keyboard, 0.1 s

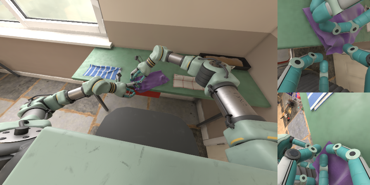R -38 484 428, -67 71 -22, 67 71 22, 12, tips 0 -14 147, 12 7 147, -12 7 146. L -35 517 353, 70 65 29, 60 -76 25, 31, tips 0 51 147, 8 -5 146, -9 -5 147. Base. Head 10 56. Camera 1243, 0 83 56, 100 0 0

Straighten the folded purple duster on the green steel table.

R> z3 L> d4 w2 x1
